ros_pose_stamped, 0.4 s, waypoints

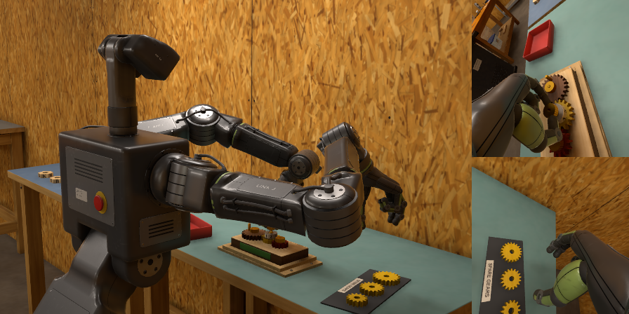R 427 -396 1041, 3 -1 -100, 94 -35 4, 67, tips 15 6 124, 24 88 125, 6 88 125, -10 40 66, -21 39 59. L 438 -52 934, -1 -1 -100, 23 -97 1, 10, tips 18 -29 106, 18 -64 108, 7 -45 63, -10 -42 56, -22 -42 51. Base. Camera -696 -1158 1453, 66 72 -20, 74 -67 0
right_pose: {position: {x: 0.4271, y: -0.3956, z: 1.0408}, orientation: {x: 0.821, y: 0.571, z: 0.010, w: 0.015}}
right_gripper: {position: 0.0666}
right_thumb: {thumb_x: 0.0150, thumb_y: 0.0062, thumb_z: 0.1244}
right_index: {index_x: 0.0239, index_y: 0.0879, index_z: 0.1254}
right_middle: {middle_x: 0.0064, middle_y: 0.0877, middle_z: 0.1254}
right_ring: {ring_x: -0.0096, ring_y: 0.0399, ring_z: 0.0658}
right_little: {little_x: -0.0208, little_y: 0.0390, little_z: 0.0592}
left_pose: {position: {x: 0.4379, y: -0.0520, z: 0.9340}, orientation: {x: 0.993, y: 0.114, z: -0.006, w: 0.005}}
left_gripper: {position: 0.0102}
left_thumb: {thumb_x: 0.0182, thumb_y: -0.0294, thumb_z: 0.1061}
left_index: {index_x: 0.0178, index_y: -0.0640, index_z: 0.1081}
left_middle: {middle_x: 0.0066, middle_y: -0.0451, middle_z: 0.0626}
left_ring: {ring_x: -0.0103, ring_y: -0.0419, ring_z: 0.0560}
left_little: {little_x: -0.0219, little_y: -0.0417, little_z: 0.0508}
base: {forward: 0.0000, left: 0.0000, turn_left: 0.000}

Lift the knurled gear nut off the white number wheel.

right_pose: {position: {x: 0.4272, y: -0.3889, z: 1.0391}, orientation: {x: 0.818, y: 0.575, z: 0.010, w: 0.019}}
right_gripper: {position: 0.0664}
right_thumb: {thumb_x: 0.0152, thumb_y: 0.0059, thumb_z: 0.1244}
right_index: {index_x: 0.0238, index_y: 0.0881, index_z: 0.1254}
right_middle: {middle_x: 0.0064, middle_y: 0.0880, middle_z: 0.1254}
right_ring: {ring_x: -0.0098, ring_y: 0.0399, ring_z: 0.0661}
right_little: {little_x: -0.0215, little_y: 0.0390, little_z: 0.0589}
left_pose: {position: {x: 0.4373, y: -0.0336, z: 0.9562}, orientation: {x: 0.996, y: 0.088, z: -0.007, w: 0.004}}
left_gripper: {position: 0.0000}
left_thumb: {thumb_x: 0.0182, thumb_y: -0.0351, thumb_z: 0.1035}
left_index: {index_x: 0.0196, index_y: -0.0553, index_z: 0.1044}
left_middle: {middle_x: 0.0066, middle_y: -0.0452, middle_z: 0.0626}
left_ring: {ring_x: -0.0105, ring_y: -0.0421, ring_z: 0.0559}
left_little: {little_x: -0.0212, little_y: -0.0409, little_z: 0.0513}
